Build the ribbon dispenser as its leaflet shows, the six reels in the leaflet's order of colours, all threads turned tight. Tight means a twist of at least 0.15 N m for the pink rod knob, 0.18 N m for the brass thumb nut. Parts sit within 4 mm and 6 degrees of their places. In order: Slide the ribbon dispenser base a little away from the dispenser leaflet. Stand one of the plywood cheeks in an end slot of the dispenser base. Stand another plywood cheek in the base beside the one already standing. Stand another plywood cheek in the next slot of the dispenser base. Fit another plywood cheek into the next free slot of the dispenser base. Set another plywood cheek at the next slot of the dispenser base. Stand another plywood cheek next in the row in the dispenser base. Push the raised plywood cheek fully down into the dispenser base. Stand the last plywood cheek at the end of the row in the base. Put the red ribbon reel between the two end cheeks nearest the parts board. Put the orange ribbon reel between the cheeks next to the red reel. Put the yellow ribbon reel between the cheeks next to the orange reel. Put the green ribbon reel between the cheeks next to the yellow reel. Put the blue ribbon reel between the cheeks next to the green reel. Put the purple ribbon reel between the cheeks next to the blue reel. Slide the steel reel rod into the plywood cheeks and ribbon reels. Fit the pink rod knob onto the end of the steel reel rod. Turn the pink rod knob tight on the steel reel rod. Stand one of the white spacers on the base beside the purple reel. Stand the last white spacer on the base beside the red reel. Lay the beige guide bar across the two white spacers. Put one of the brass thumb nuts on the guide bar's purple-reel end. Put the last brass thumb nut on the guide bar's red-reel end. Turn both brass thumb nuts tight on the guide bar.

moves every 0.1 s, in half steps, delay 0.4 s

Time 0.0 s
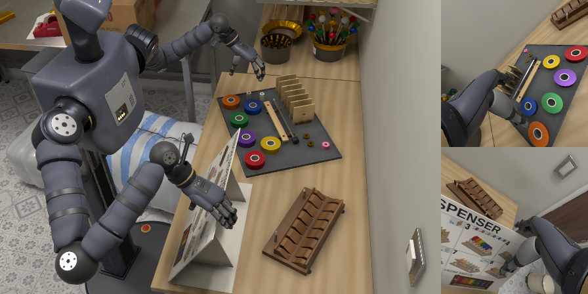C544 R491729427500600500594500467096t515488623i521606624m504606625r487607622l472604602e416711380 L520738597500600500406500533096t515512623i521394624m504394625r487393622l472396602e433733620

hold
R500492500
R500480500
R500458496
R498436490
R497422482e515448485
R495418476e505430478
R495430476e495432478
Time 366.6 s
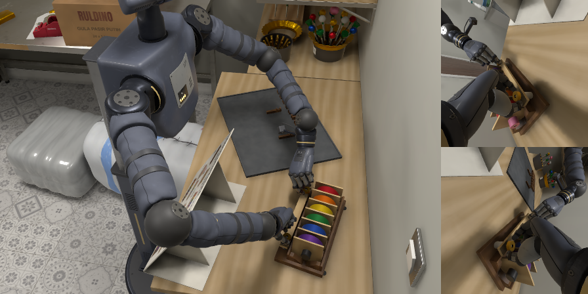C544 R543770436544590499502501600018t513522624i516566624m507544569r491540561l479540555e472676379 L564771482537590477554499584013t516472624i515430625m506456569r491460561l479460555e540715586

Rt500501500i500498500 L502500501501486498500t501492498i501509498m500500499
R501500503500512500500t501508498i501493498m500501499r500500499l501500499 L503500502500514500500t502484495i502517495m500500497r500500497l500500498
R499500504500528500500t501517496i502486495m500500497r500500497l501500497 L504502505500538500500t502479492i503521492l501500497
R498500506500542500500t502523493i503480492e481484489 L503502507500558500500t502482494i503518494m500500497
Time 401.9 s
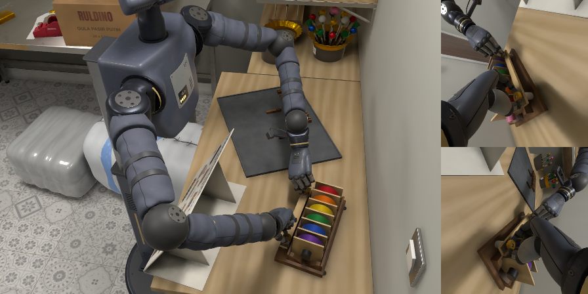C544 R543771436544590494511501599010t514528624i516561624m507544569r490540561l479540555e471678379 L564771481540590481543500590008t515469624i516435625m507456569r491459561l479460555e550699585

Rt504519494i502485494r500501498l500501498 L497500501502502501500t500489497i502514496
Rt504513497i501492497m500501498 Lt500487496i502516495m500499498r500499499l500499499
Rt504510498i501493498r499501499 Lt501485495i503518494l500499499
Rt503509498i501493498 Lt501486496i503515496
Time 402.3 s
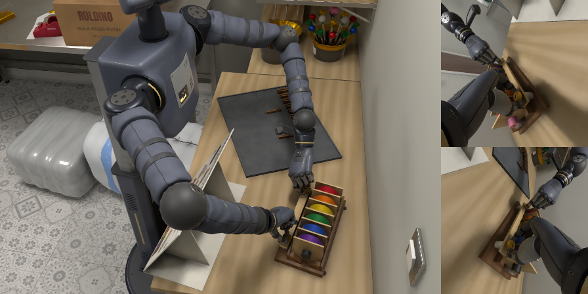C544 R543771436542590486533499594010t514528624i516561625m507544565r490541558l478541553e481666383 L564771482536590475556500583008t516468624i515434626m507456565r490459558l479460553e552693583

Rt500503499i500497499r500501500 Lt500495499i501505499
R499500502500498500500t499500500i500499500m500499501r501500500 L497500501500498500500t500501500i500499500m500501501r500501500l500501501
R499500502500486500500t499498500i500501500 L497500501500492500500t500502500i500498500
R498500499500474500500t500497500i500503500 L498500499500484500500t500503500i500497500
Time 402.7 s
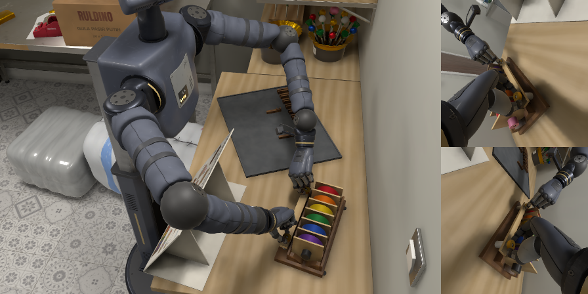C544 R543771436542590486533500594011t515528624i515562625m507545563r490542556l478542551e481666383 L564771482536590475557500582009t515469624i515435625m507455563r490458557l478458551e553693583

R498500496498462499500t500498499i500504500e444562479 L497500498500474500500t501503500i500497500
R498500492498450499500 L496500495500464500500
R500498493500442500500t501499500i500503500m500500503r499499502l500499501e473554496 L495500494500450500500t500503500m500500504r500501502l501501502e456588518
R500498493500442500500t502503501i500499501m499500511r499498510l501497509 L501498496500438500500t500497500i500504500m499500511r500501509l501502508e442608511
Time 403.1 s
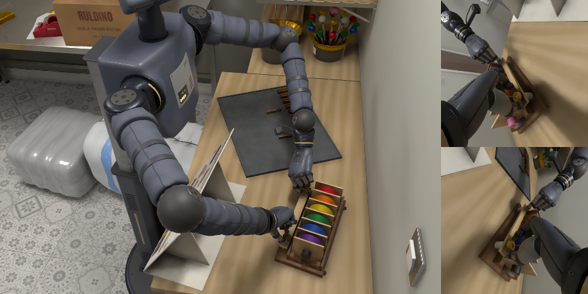C544 R543771437543590489526500597014t514525624i515563625m507544564r491542556l478542551e479667382 L564771482537590477554500584012t515471624i515433626m507456564r490459557l478459552e553693583

R503498499500448500500t501509501i500497501m499500510 L504500498499434497500i500505500
R501500498500458500500t501505500i500496500r500500507 L505498496499440497500i500505500
R501500498500474500500t500501499i500498499 L502498497499460497500t500497500i500501499
R501502503499494502500t501507498i501492498m500500499r500501499l500500499 L501498498501488498500t499499500i500502499
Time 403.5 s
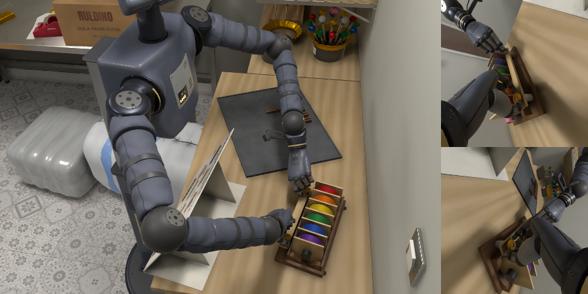C544 R542771435545589504490500599017t514523624i515567625m507544565r490541557l478541552e470680379 L563771481541590489526500597016t515474624i515430625m507456566r490460558l478460553e548702585

R498500506499520502500t501515496i502485495m500500497r500500497l500500497 L501500503500524500500t500494499i501509498m500500499l500499499
R498500506500544500500t502522493i503479492l501500497e479484488 L498500506500552500500t501485495i502517495m500500497r500500497l501500497
R498500506500560500500t502523493i503482493m500500497r500500497 L500500507500562500500t502478492i503523492
R500500507500568500500t503524492i503482493m500500497r500500497l501501497 L498500506499562502500t502480493m500500497r500500497l501499497e551408503
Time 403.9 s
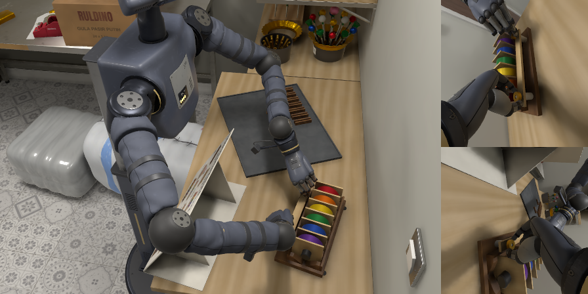C544 R543771435542589516465500594012t515527624i515564625m506544574r490540566l479539560e473683381 L564771481544590504491500600011t516470624i515433625m506456575r490460566l479461560e539717583

R499500509503564499500m500500497 L501500506499552502500t501480493i504523492m500500497r500500497l501500497
R500498510504554498500m500500497r500500497 L502500504499538502500i504522492m500500497r500500497e537426484
R499498504501538498500t502512497i502491497m500500499r500500499e564432527 L502498504500524500500t501489497i502511497m500500499r500500499l500500499e518462491
Rt500501500i500501500m500500502r500500501l500499501 Lt500499500i500499500m500500502r500500502l500500502e510478492
